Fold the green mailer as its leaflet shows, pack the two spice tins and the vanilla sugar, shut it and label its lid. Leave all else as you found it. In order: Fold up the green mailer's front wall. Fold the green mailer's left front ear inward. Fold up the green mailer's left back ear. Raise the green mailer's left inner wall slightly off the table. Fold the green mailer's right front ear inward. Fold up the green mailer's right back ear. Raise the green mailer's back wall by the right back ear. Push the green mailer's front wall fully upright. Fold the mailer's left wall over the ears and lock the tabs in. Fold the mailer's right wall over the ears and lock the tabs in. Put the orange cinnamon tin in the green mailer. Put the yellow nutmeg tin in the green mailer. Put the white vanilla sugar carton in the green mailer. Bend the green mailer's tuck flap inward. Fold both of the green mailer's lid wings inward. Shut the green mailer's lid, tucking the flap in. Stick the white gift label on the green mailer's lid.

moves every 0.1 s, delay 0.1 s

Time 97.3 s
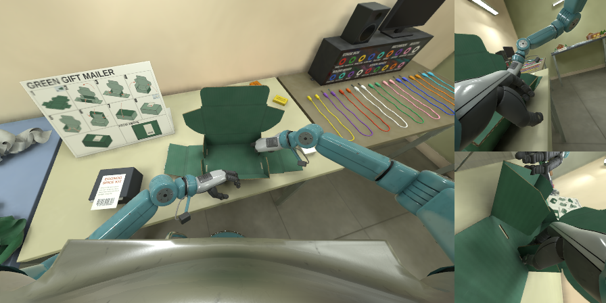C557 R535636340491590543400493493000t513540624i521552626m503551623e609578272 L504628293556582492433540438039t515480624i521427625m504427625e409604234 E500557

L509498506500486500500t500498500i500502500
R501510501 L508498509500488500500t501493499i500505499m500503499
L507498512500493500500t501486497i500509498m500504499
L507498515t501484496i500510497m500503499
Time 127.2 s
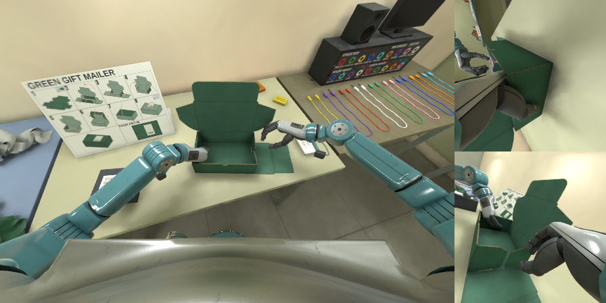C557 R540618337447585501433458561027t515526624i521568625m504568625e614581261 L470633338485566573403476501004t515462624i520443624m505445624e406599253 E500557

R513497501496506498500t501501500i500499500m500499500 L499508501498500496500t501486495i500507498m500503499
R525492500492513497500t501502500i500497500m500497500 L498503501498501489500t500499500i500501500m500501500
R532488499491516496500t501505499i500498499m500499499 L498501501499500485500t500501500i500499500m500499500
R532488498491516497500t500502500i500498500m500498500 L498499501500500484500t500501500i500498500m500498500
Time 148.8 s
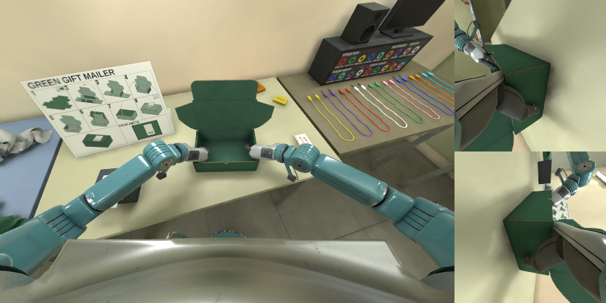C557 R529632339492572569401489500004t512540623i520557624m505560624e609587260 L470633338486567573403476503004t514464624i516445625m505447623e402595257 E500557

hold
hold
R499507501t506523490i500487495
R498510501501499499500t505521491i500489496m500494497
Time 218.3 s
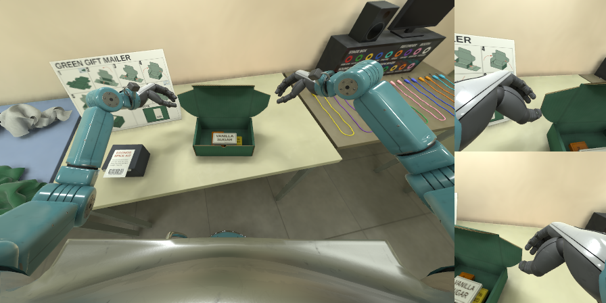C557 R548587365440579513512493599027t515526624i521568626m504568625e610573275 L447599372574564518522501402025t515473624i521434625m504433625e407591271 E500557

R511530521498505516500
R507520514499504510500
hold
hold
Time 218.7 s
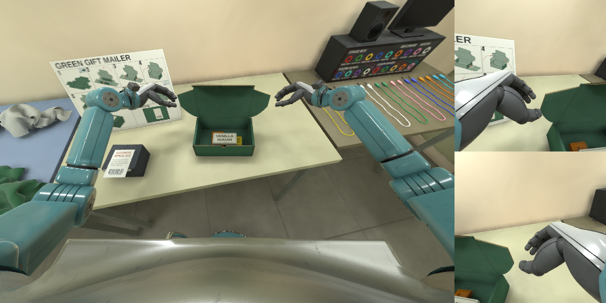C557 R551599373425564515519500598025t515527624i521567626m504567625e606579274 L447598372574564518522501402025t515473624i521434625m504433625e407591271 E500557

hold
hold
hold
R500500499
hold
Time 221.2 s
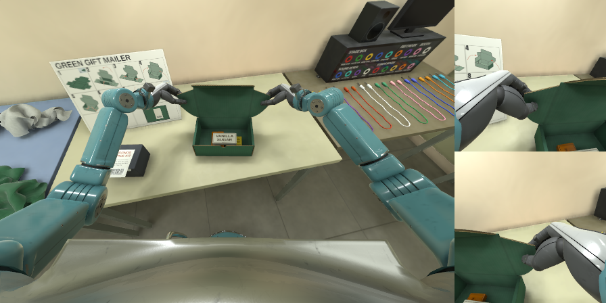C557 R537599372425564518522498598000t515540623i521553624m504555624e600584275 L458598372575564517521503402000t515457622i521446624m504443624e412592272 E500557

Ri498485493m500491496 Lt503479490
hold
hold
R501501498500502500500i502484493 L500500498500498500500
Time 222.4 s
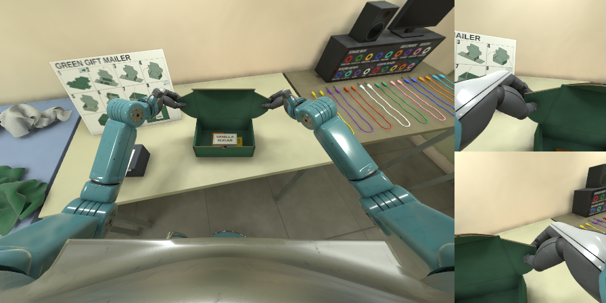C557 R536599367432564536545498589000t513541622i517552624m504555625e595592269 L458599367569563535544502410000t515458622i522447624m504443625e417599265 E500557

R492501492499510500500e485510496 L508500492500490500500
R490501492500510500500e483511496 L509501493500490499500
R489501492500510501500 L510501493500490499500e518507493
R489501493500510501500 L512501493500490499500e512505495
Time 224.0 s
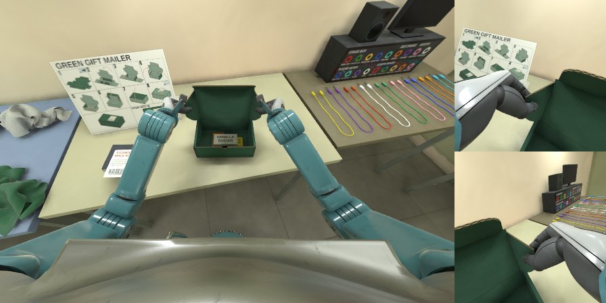C557 R530598361451563560576498564000t515540623i518553624m504552623e577602265 L464598361550563560576502435000t515458623i517446624m504446623e428605259 E500557

R487501497499509500500e488498509 L512503498499490500500t504478490m501504498e506497508
R484501499500509500500i499483492e488495514 L515503499499490500500e509496511
R481501500500509500500e487494515 L517503500499491500500e511496512
R485500500500505501500t498523489i498484493m500498499e490495511 L513503500499495500500t502477489e508497508
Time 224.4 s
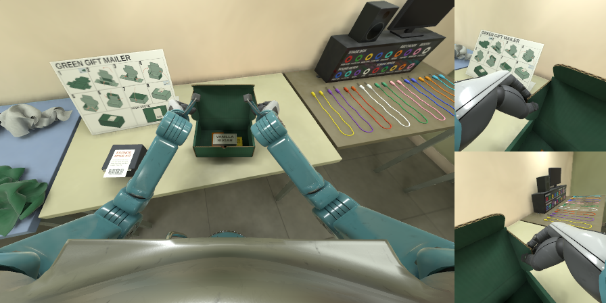C557 R527599361461563567586498552000t519540623i523554625m504551623e571601267 L468598361540563567585502448000t516459623i517445624m505447623e431604263 E500557

R490499500500499501500t497518492i496488495m500499500 L508503501500500499500t501482492i503515494m500503499e500498504
R499500501500492500500t498506498i498495498m500499500 L500503502499507499500t500494498i501505498m500502499e483497502
R506500502500487500500t499500500i499500500m500501500 L493503503499513500500t500501500i499500500m500499500
R511500503500484500500t500499500i501500500 L489503503499517500500t499502500i499499500
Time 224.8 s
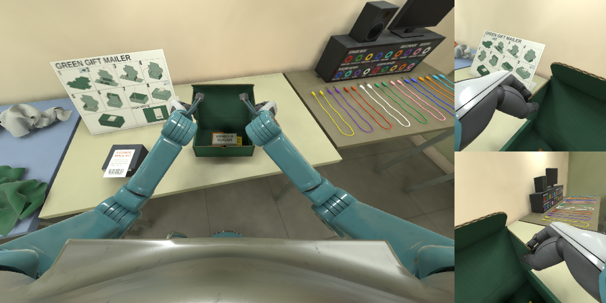C557 R526599361460563567585499552000t520539623i523555625m504551623e570600270 L468598361540563567585502447000t517459623i517444624m504446623e430603265 E500557

R513500503500482500500i500499500 L487503503499517500500t499500500i499500500m500499500
R514500502500482500500i500500499m500501500 L486501503500517500500t499501500m500499500e462489497
R515499500500484500500t499498500i500502500m500503500 L484500501500516500500t500503500i499498500m500497500
R519499493500486500500t498491500i500509499m500509500 L481500494500514500500t500509500i500493500m500493501
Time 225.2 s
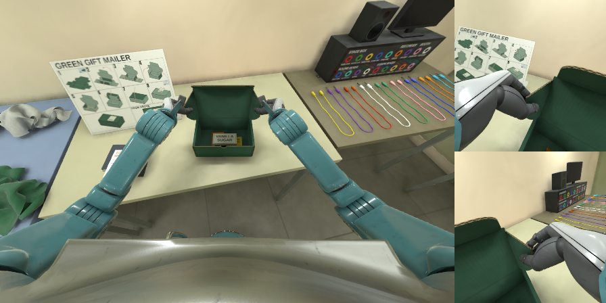C557 R531599361446563555571499571002t520538623i524556625m504553623e584598267 L463599361555563555570502429003t516461623i516443624m504445623e416600263 E500557

R522500487500488500500t497495500i499504500m500507501e540487484 L477500487500512500500t500506501i502497501m500495502
R524500489500489500500t497492501i499507501m500510502e539484485 L476500489500511500500t499509501i503493501m500492502
R523498497501489500500t498496501i498504501m500506502e534482491 L477498497500511500500t499505501i503497501m500495501
R521497512501490501500t499492501i499508501m500509501e525481501 L479497513500510500500t500508500i503492500m500492500
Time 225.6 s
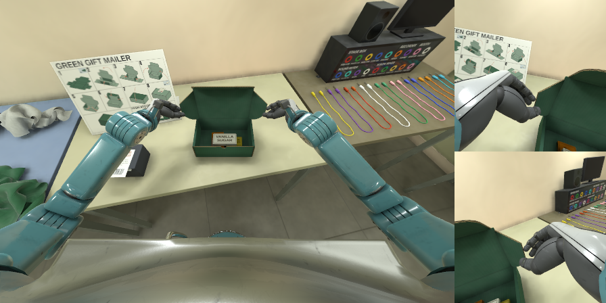C557 R540599357437563545557498582018t517530624i523564625m504563625e599593263 L454599357563563545557502418019t515470624i518436625m504436625e401594258 E500557

R520495526501491501500t499498500i499502500m500502500 L481494526501510499500t500502500i502498500m500498500
R519494532501491501500t499494500i499506500m500506500 L481494532501509498500t500506500i501494500m500494500
R518494530501491502500t499495500m500505500 L482494530501508498500t500505500i501495500m500495500
R512495519 L489496519501505499500t500505500
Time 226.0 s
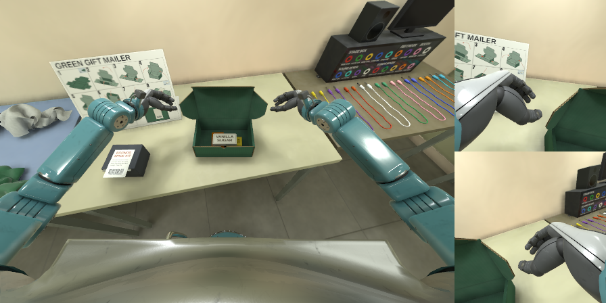C557 R548597367430562537545498589030t515525624i521570626m504570625e608585265 L447597367570561536545502411031t515476624i521431625m504430625e393585262 E500557

R505498507t500497500i500502500 L496498507
L500500500i500499500
hold
hold
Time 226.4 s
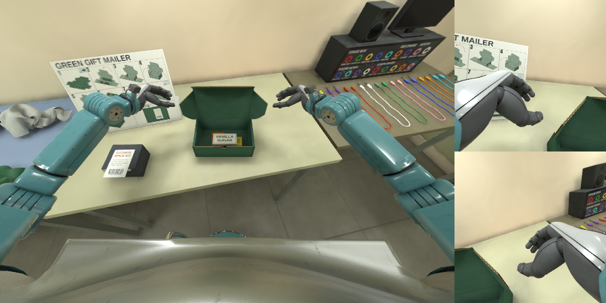C557 R550596370429561535543498590037t515521624i521573626m504573625e609581268 L445596370571561535542502409037t515479624i521427625m504427625e391582266 E500557

R489501503501493502500t500498500i500502500m500502500 L513501501501508497500t500503500i500497500m500497500
R478501506502486503500 L526501501502515495500
R475501504503484505500t500497500i500503500m500503500 L529501500503518493500t500503500i500497500m500497500
R477501498502484506500 L525502497502518493500t500503500i500498500m500498500
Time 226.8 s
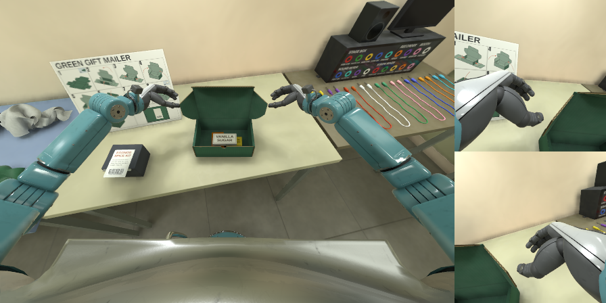C557 R543596371423558527531497595041t515519624i521575626m504575625e608580271 L452596370578557526529502404042t515481624i521425625m504425625e392581268 E500557

R480501495502484507500t500497500i500502500m500502500 L522501497502518493500i500498500m500498500
R481501497501485507500i500502500m500502500 L521501500501518493500
R482502500500485506500t500497500 L520501502500519493500t500502500
R482501502500484505500 L519501501500519493500t501500500i500501500
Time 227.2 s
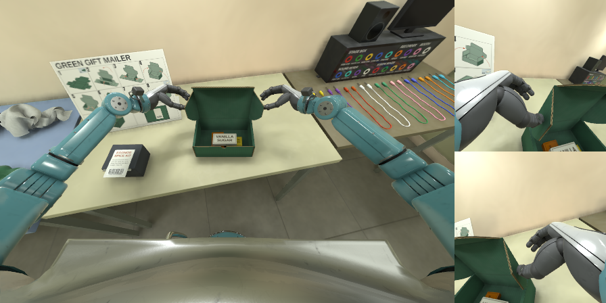C557 R535596369414550510510497599045t515517624i521577626m504577625e608577275 L461596369588548505504502400046t515483624i521423625m504422625e395580273 E500557

R483500501500483506500 L517500500500519494500t501495500i500503500m500502500
R484500500500483506500t501502500i500498500m500498500 L515500500500519495500t502490499i499506499m500503499
R486500500500484505500t501505500i500497500 L513500500499519495500t502481497i499511498m500506499
R488500500500484504500t502510499i500493499m500497499 L511501500499517496500t503475494i499515497m500509498
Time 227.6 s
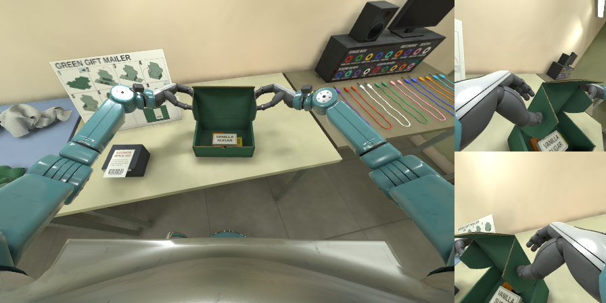C557 R528596369410543488486498599046t514516624i521577626m504577625e599579281 L468596368589540480477503403037t514478624i521427625m504425625e406580282 E500557

R489501500499484504500t502519497i500488498m500494499 L507500499500511498500t502484496i500510498m500506499
R490501498500485504500t503523495i500486497m500492498 L504501498t501496500i500504500
R493502492507490502500t502515497i500491498m500494499 L502502493507501500500t501506502i501499501m500500501
R496504486513495500500t501504500i500497500m500498500 L501504487513501501500t501506502
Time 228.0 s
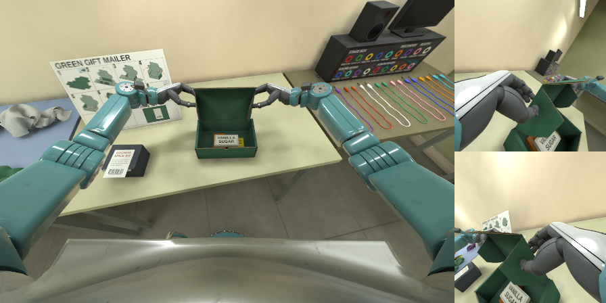C557 R524596367412537469465495594021t515532622i521566624m504570624e588577289 L470596367587538468464505407017t515465622i520436624m504432624e414576289 E500557

R498507482517497499500t500497501i500502501m500502501e511514483 L501508482517502501500t501506502i500496501m500499501
R498509482518498499500 L501509482518502501500t500507502i500496501m500498501
R498511482517498498500t499497500i500502500m500503500 L502511482517501501500t500510502i500493501m500496501
R498512481517498498500t499500500i500499500m500499500 L501512482517501501500t500506501i500497501m500498501
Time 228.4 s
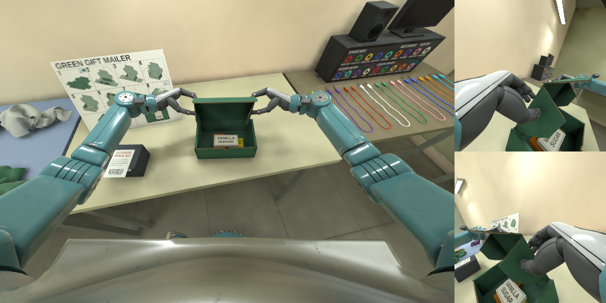C557 R524599361414545476462474588025t515529623i521568625m504571625e590582284 L470599361586545476461526412028t515473624i521431625m504430625e411583283 E500557

R498514481517498498500t500499500i500499500m500501500 L501513483517502501500t500507500i500496500m500497500
R498516483517498498500t500497500i500501500m500502500 L501514485517502501500t501504500i500499500m500499500
R498517485517498498500t500496500 L501515486517502501500t501505500i500498500m500498500
R498517486518498498500i500500499m500501500 L501515487518501502500i500498500m500498500
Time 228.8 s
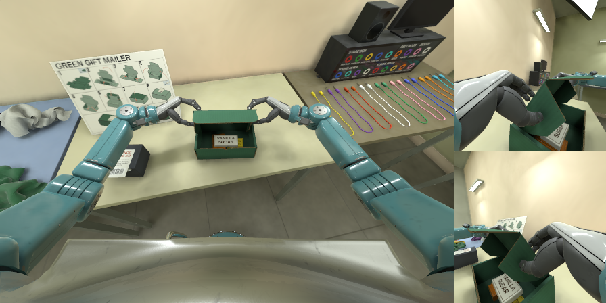C557 R524604355415551485458454579030t514527623i521571625m504572624e592588276 L470605355585551486459546421039t515481624i521427626m504427625e410589275 E500557

R498518487518498498500t500497500i500500499m500501500 L501516488518501502500
R498518489516499498500 L501516490516502501500e503509489
R499514493510499499500i499498500 L501511494510501500500e502504495
Rt501500501 Le500501498
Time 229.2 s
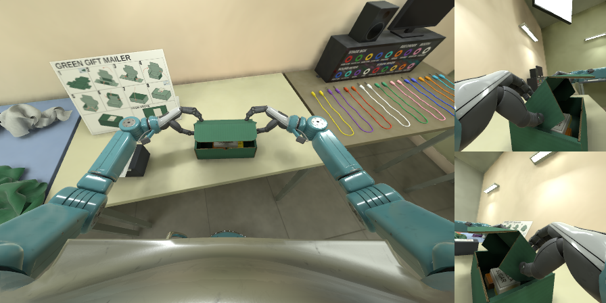C557 R523610351416555496456438565035t514523623i521573624m504574624e590594271 L471611350583555497456562435043t515483625i521425626m504425625e411594269 E500557

R499503499501500499500 Lt500500499
R499503499i500497500 Lt500499500
Rt502501500i500497500
Rt502502500 Lt500498500
Ri500496500 L498499500499500500500t500499500i500498500m500498500
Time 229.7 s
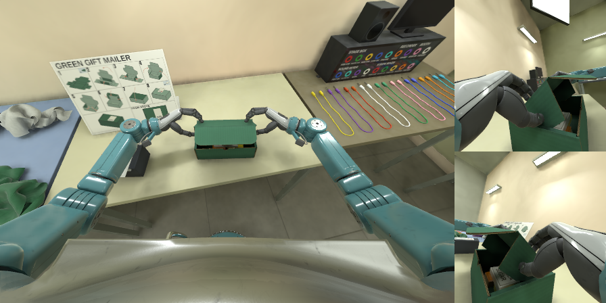C557 R523611351416555497456436563035t514523624i521572625m504574624e589594270 L471611350583555498456563436044t515483624i521425626m504425625e411595268 E500557

Ri500496499 L496496500498499500500
Rt501502500 L496496499496499499500t500503500i500496500m500496500
Ri500496499 L498498497495498498500
Rt501503499 L499499496495498498500t500505500i500495500m500496500
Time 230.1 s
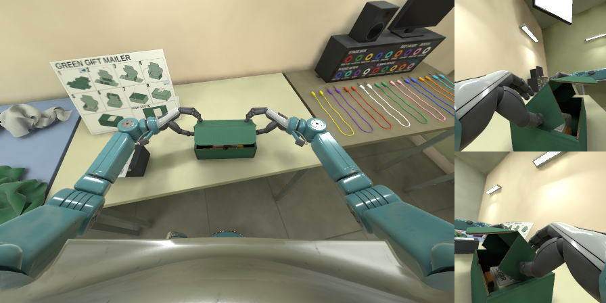C557 R523611351416555497456436563034t515524624i521572625m504574624e589595270 L470610350584554496457561433047t515484624i521422626m504422625e410594268 E500557

Ri500495499 L500499495495498499500m500497500
L500500494494498499500t500504500i500496500m500496500
L501501494494497498500t500504500i500496500m500496500
L501500494494497498500t500504500i500496500m500496500
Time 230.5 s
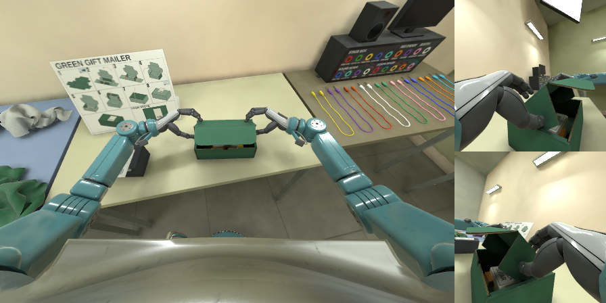C557 R523611351416555497456436563034t515524623i521572624m504574624e589595270 L470610347585552495461556427056t515489624i521417626m504418625e408595265 E500557

Rt501503499 L501500495495498498500t500505500i500496500m500496500
L501500495495498499500i500496500m500496500
Ri499494499 L500500495494498499500t500505500i500496500m500495500
Rt500504500 L500500494494498498500t500504500i500496500m500496500
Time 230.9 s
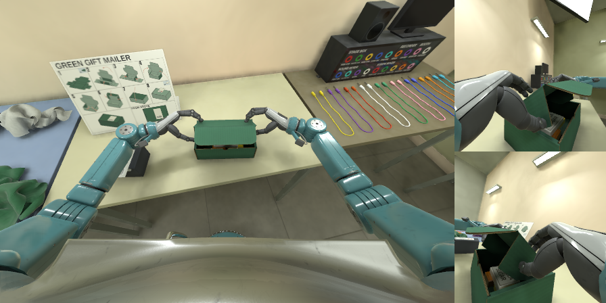C557 R523611351416555497456436563034t515524623i521572624m504574624e589595270 L470610345586550494465551422066t515494624i521412626m504413625e407596262 E500557

L501500494495498498500t500505500i500496500m500495500
L502501495496497498500t500505500i500496500m500496500
L503503495t500505500i500495500m500495500
L502506496502498499500t500505500i500495500m500496500
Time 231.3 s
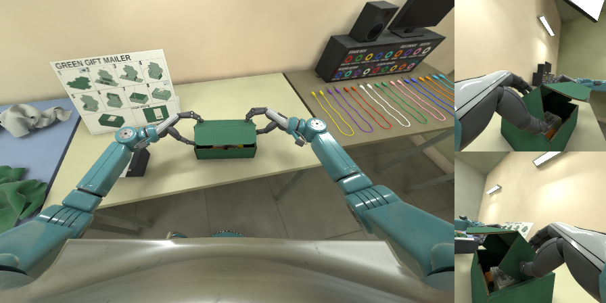C557 R523611351416555497456436563033t514525623i521572624m504574624e589595270 L471610343588547494469547417078t515499624i521407626m504407625e405597259 E500557

L502509497508498499500t501504500i500496500m500496500
R505500501499501499500t501503499 L502509499509498499500m500497500
R513495504498502499500 Lm500498500
R517488507496506499500t501501500i500495500m500501500 L501504500502500500500t496503500
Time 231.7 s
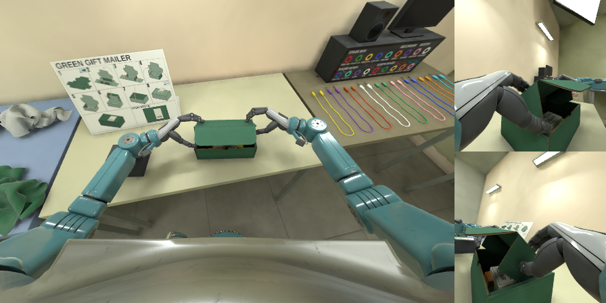C557 R524610351417555497456437564032t514526623i521571624m504574624e589594270 L472612342589546500472554421085t519502625i521402626m504402625e408599256 E500557

R514482508493511499500t500499500i500498500 Lt494504499
R510479507491516499500t500496501i501505501m500503500e526492487 Lt493504499
R508478506490517500500t500493501i501509501e530488489
R508478506490517500500t500492501i500509501m500503501e531483493 Lt495499500i500503500m500502500
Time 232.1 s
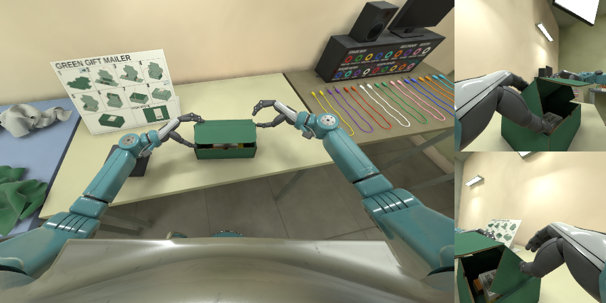C557 R530603354418557506467445577034t515524623i521570625m504576625e597592267 L472612342589546500472555421086t520502625i521402626m504400625e409600255 E500557

R508478507489517500500t500493501i500507501m500503501e532476498 Lt496496500i500504500m500503500
R507479505490516500500t500494500e531469502
R503482502491514500500t500495500i500503500m500502500e522475502 Lt496498500
R499484500492512500500t500499500i500500499m501500500e506493499 Lt497502500i499501501
